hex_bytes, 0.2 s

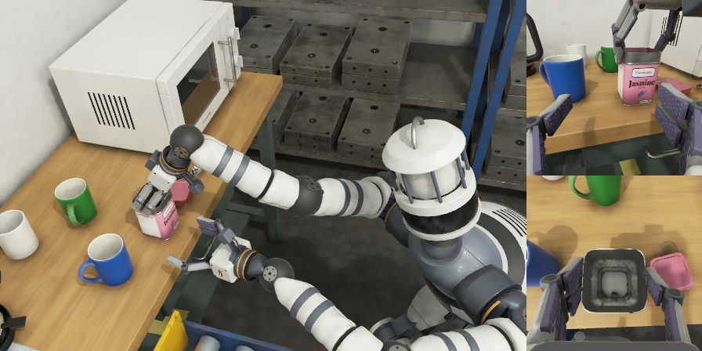R -327 809 842, -54 82 20, 36 1 93, 73. L -236 847 729, -85 10 52, 52 -1 86, 100. Camera 920, -5 67 74, 100 8 0

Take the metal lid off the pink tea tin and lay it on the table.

8088078098077F97EA85480B7F27F480080080029D
